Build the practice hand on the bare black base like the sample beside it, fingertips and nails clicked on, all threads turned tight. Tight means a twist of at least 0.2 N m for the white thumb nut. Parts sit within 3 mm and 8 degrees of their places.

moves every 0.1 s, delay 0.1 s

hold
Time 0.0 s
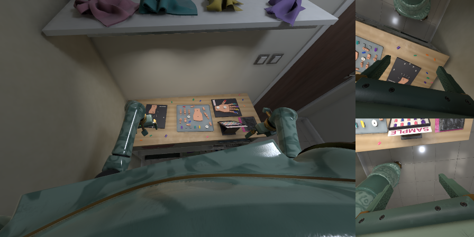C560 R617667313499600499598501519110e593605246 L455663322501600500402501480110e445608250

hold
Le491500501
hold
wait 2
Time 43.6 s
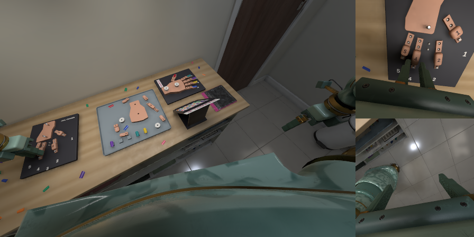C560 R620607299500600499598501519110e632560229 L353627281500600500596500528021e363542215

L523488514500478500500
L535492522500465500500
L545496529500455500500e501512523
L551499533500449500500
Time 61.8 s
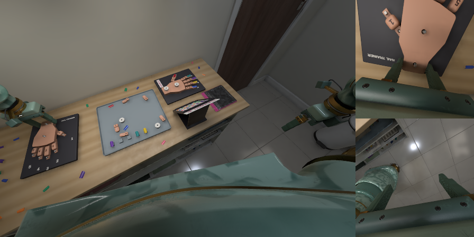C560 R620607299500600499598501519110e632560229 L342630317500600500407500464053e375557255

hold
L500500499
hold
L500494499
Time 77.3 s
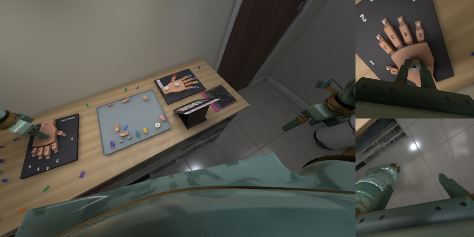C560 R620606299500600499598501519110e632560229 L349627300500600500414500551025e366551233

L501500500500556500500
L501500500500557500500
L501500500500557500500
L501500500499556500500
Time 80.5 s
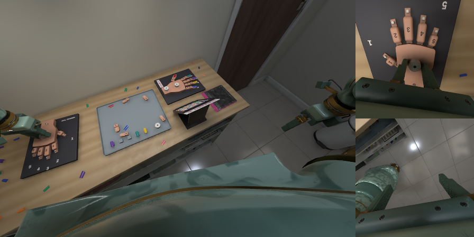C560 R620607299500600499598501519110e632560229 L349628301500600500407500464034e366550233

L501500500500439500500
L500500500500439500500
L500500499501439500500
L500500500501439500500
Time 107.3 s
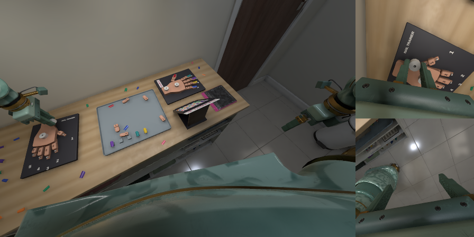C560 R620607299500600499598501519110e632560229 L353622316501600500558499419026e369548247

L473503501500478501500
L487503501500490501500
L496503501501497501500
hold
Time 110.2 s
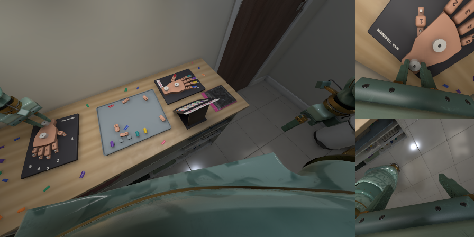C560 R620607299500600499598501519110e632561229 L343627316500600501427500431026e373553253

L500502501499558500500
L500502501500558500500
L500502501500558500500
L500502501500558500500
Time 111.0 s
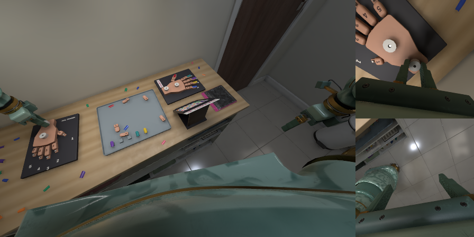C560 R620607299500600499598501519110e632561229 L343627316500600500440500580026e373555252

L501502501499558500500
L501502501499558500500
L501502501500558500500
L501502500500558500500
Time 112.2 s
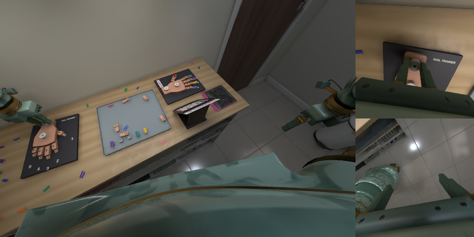C560 R620607299500600499598501519110e632560229 L343627316500600500596500529026e374557252

L501501500500480500510
L501501500500458500508
L500500500500445500500
L500499500500441500500
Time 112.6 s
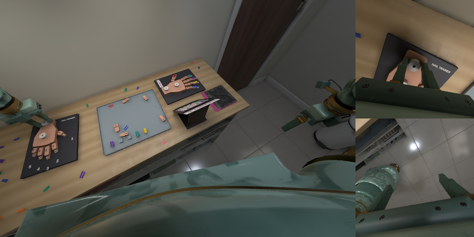C560 R620607299500600499598501519110e632560229 L343627316500600500570499572034e374557252

L500499499500440500500e498495501
L500499499500439500500
L499499500500439501500
L500500500500439500500
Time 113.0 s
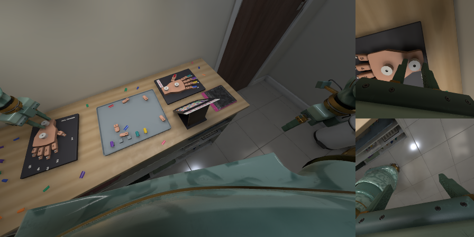C560 R620607299500600499598501519110e632560229 L343627316500600500488500599034e373556252

L500500500500439500500
L500500499500439500500
L500500499500439500500
L500499500500439500500e499495501
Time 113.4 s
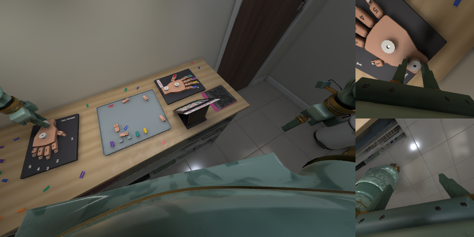C560 R620607299500600499598501519110e632560229 L343627316500600500421500562034e373555252

L500499500500439500500
L500499500500439500500
L500500500500439500500
L500500500500439500500
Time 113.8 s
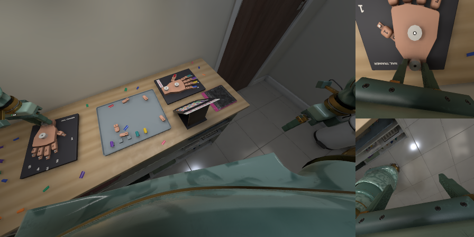C560 R620606299500600499598501519110e632560228 L343627316500600500403500477034e373554253

L500500499500439501500
L500499499500439501500
L500499499501439500500e498494500
L500500500501439500500
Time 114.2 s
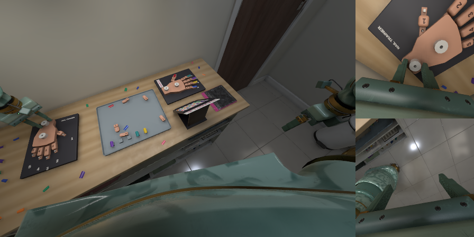C560 R620607299500600499598501519110e632560228 L343627316500600500457500410034e373553253

L500500500501438500500
L501500500500439500500
L501499500500443500500
L501499500500451500500
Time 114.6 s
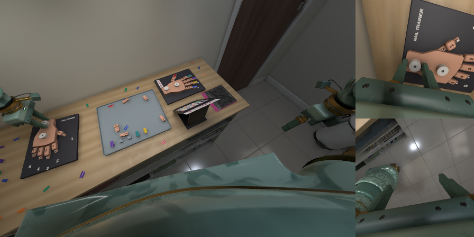C560 R620607299500600499598501519110e632560229 L343627316500600500544500410034e373552253

L500500500500470500500
L500500500500489500500
hold
L500499499
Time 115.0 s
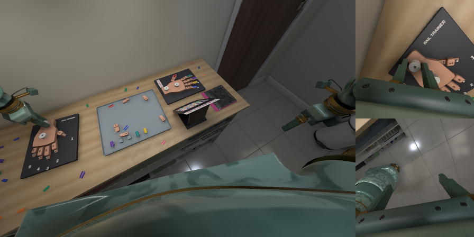C560 R620607299500600499598501519110e632560229 L343627317500600500573500432034e373552254

hold
L500500499500503500466
L500500500500519500500
L500500500500537500500
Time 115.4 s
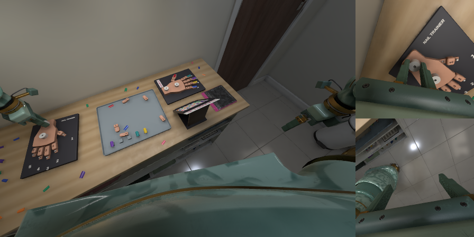C560 R620607299500600499598501519110e632560229 L343627316500600500565500424025e373552253

L500500500500549500500
L500500500500554500500e500500500
L500500500500557500500
L499500500500557500500
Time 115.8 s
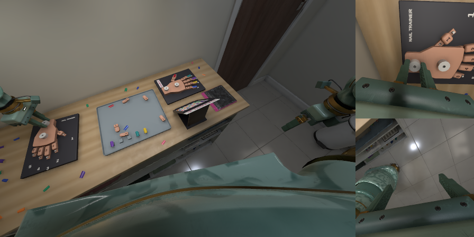C560 R620607299500600499598501519110e632561229 L343627316500600500505500400025e373552253

L499500500500557500500
L499500501500557500500
L500500501499557500500
L500500501499556500500
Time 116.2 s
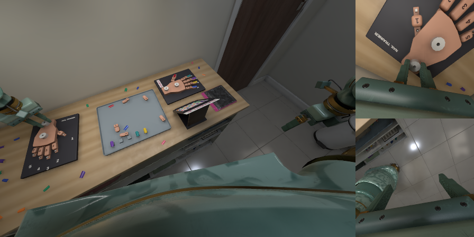C560 R620607299500600499598501519110e632561229 L343627316500600500422500438024e373554253

L500500501500556500500e500500501
L500500501500557500500
L500500501500557500500
L500500501500557500500
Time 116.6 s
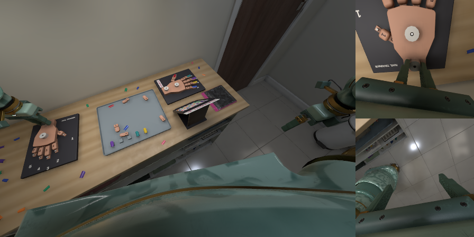C560 R620607299500600499598501519110e632561229 L343627316500600500401500516024e373555253

L500500501500557500500
L500500501499557500500
L500500501499556500500
L501500501500556500500
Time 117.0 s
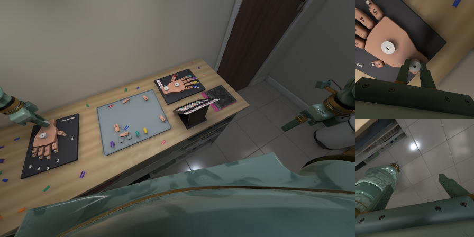C560 R620607299500600499598501519110e632561229 L343627316500600500437500578024e373556253

L501500501500557499500e499499500
L501500501500557499500
L501500501500557499500
L501500501499557499500
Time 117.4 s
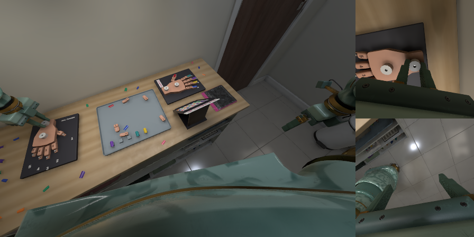C560 R620606299500600499598501519110e632560229 L343627316500600501525500597024e373556252

L501500501499557500500
L501500501499556500500
L500500500499553500500
L500500500500546500500
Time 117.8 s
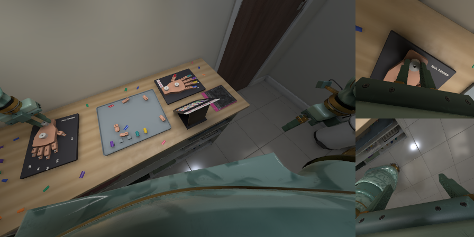C560 R620606299500600499598501519110e632560229 L343627316500600500583500556024e374557252

L500500500500528500500
hold
L500500501500502500500
hold
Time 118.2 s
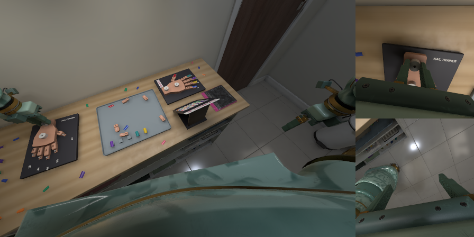C560 R620606299500600499598501519110e632560229 L343627316500600500597500525024e374558252

hold
L500500500500479500510
L500500500500457500500e499495501
L500500500500445501500
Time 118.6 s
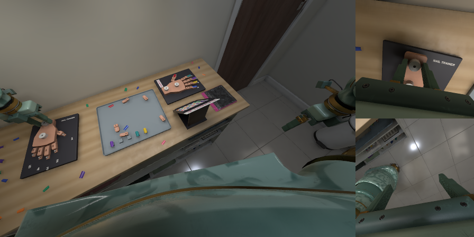C560 R620606299500600499598501519110e632560228 L343627316501600500590499544034e374558252

L500499500500441501500
L500500499500440500500
L500499500500439500500
L500499500500439500500
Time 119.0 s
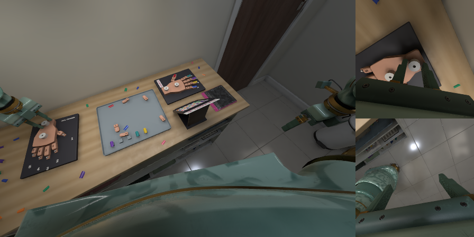C560 R620607299500600499598501519110e632560229 L343627316500600500526500597034e374556252

L500499500500439500500
L500500499500439500500e499495500
L501500500500439500500
L500499500500439501500
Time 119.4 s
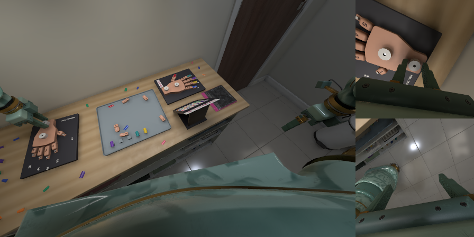C560 R620607299500600499598501519110e632560228 L343627316500600500440500580034e374555253

L500499499500439501500
L500500499501439500500
L500500499501439500500
L500500499500439500500
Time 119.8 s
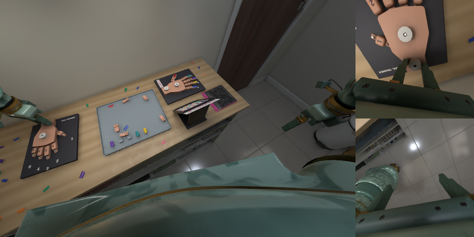C560 R620607299500600499598501519110e632560229 L343627316500600500400500503034e373555252

L500499500500439500500e500495502
L500499500500439500500
L500499500501438500500
L501500500501439500500
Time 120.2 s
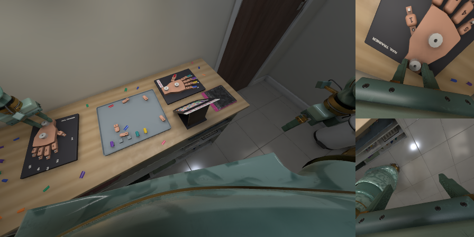C560 R620607299500600499598501519110e632560229 L343627316500600500444500417034e373553253

L500500500500439500500
L500500500500439500500
L500499500500440500500e500495501
L500499499500443500500
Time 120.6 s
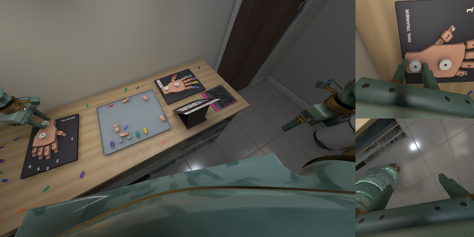C560 R620607299500600499598501519110e632560228 L343627316500600500530500404034e373552253

L500499499500450500500
L500500500500470501500
L500500500500489501500
hold
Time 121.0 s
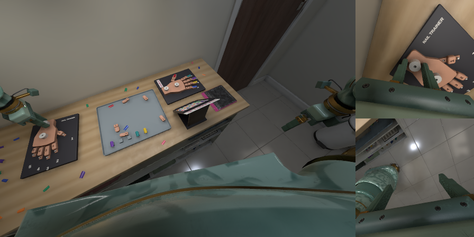C560 R620607299500600499598501519110e632560229 L343627316500600500570500429034e373552254

hold
L500500499500521499466
L500500500500542499500
L500500500500554500500
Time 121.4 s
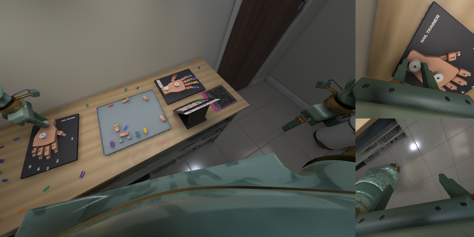C560 R620607299500600499598501519110e632560229 L343627316500600500555499416026e373552254

L500500500500559500500
L500500500500561500500e499500499
L500500500500561500500
L500500501500561499500
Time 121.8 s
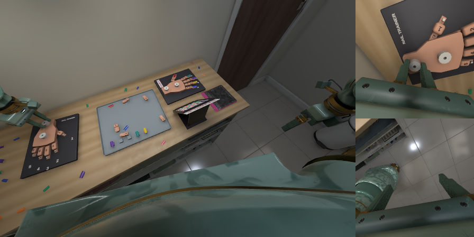C560 R620607299500600499598501519110e632560229 L343627316500600500472500404026e373553253

L500500501500561499500
L500500501500561500500
L500500501500561500500
L500500501500561500500
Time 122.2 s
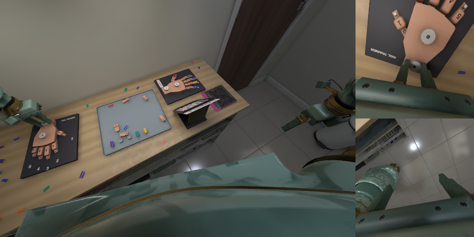C560 R620607299500600499598501519110e632560229 L343627316500600500404500472026e373554253

L500500501500561500500e500500502
L500500501500561500500
L500500501499561500500
L500500501499561500500
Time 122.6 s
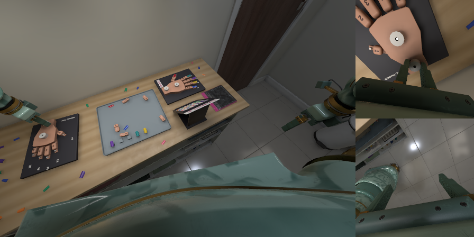C560 R620607299500600499598501519110e632560229 L343627316500600500418500557026e373555252

L501500501500561499500
L501500501500561499500
L501500501499561499500
L501500501499562500500
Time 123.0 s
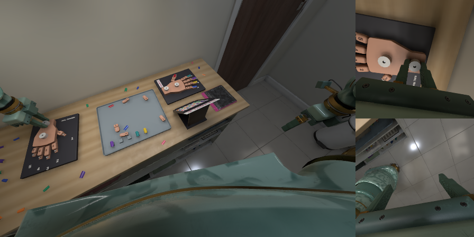C560 R620607299500600499598501519110e632560229 L343627316500600500494500600026e374557252

L501500501500562500500e500499501
L501500501499561500500
L501500500499560500500
L501500501499557500500
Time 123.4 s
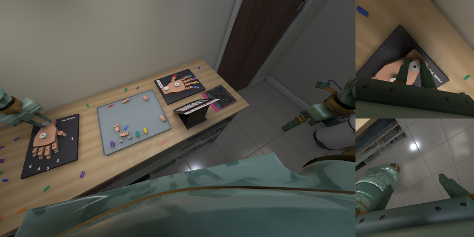C560 R620607299500600499598501519110e632561229 L343628316500600500566500575026e374557252

L500500500499550500500
L500500500500530500500
L500500500500511500500
hold
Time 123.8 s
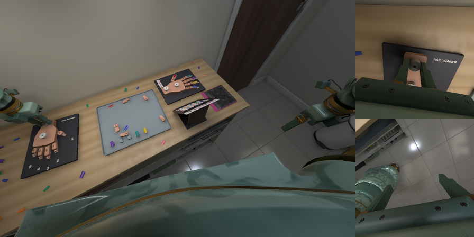C560 R620607299500600499598501519110e632561229 L343628316500600500596500526026e374558252

hold
L500500501500479500510
L500500501500458500508
L500500500500446500500
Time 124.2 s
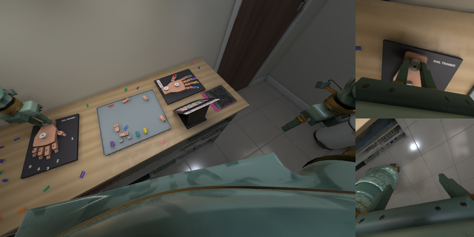C560 R620607299500600499598501519110e632561229 L343628317500600500590500545034e374558252

L500499499500441500500e498496500
L500499499500439500500
L501499500500439500500
L501499500500439500500
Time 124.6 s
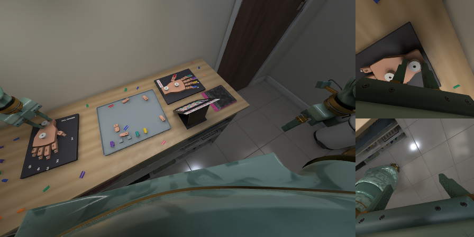C560 R620607299500600499598501519110e632560229 L343628316500600500525500597034e374557253

L500499500500439500500
L500500499500439501500
L500500500500439501500e499494500
L500500500500439500500
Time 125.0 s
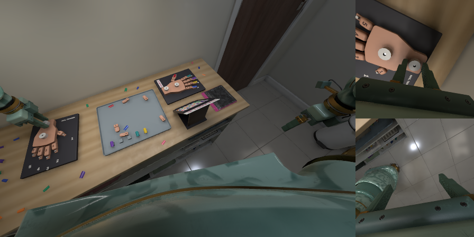C560 R620607299500600499598501519110e632560229 L343628316500600500440500580034e374556253

L499499499501439500500
L500500499501439500500
L500499499500439500500
L500499500500439500500
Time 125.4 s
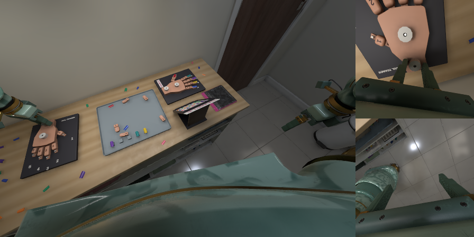C560 R620607299500600499598501519110e632560229 L343627316500600501400500503034e373555252

L500500500500439500500
L500500499500439500500
L500499499500439500500e499495501
L500499500501439500500
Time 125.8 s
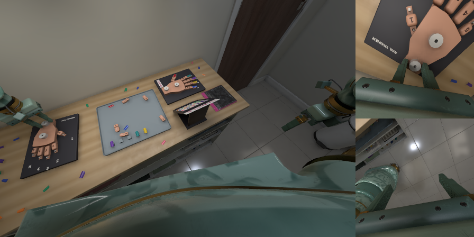C560 R620607299500600499598501519110e632560229 L343627316500600500445500417034e373553253

L500500500501439500500
L501500500500439500500
L500499500500439500500
L500499500500443500500
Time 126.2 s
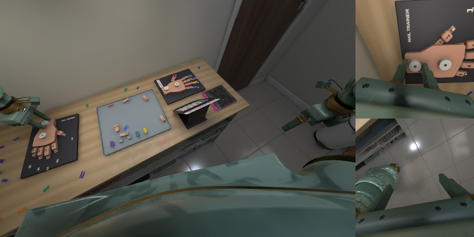C560 R620607299500600499598501519110e632560228 L343627317500600500531500405034e373553253

L500500499500450500500
L501500499500470500500e499495500
L500500500500489500500
L500499500
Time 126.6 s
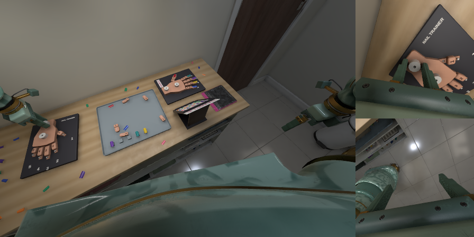C560 R620607299500600499598501519110e632560229 L343627316500600500571500429034e373551254

hold
hold
L500500500500521500466
L500500500500542500500
